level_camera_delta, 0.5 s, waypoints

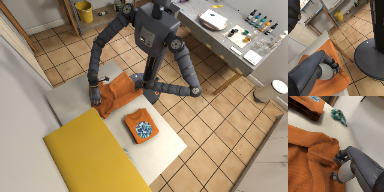R -232 1012 444, 1 100 -7, 18 -7 -98, 36, tips 15 21 124, 21 72 125, 4 72 125, -12 72 121, -28 74 110. L 100 1009 596, -1 100 1, 66 2 -75, 0, tips 13 -47 123, 21 -53 126, 2 -50 127, -12 -47 122, -28 -49 110. Base. Camera 1040, 12 89 45, 99 -13 0

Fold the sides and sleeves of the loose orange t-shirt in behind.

R499484500501500499501t500500500i500501500m500500500r500500500l500500500 L500500500500500500501t507467479i497526488m503513492r500499500l501500500 B500500500
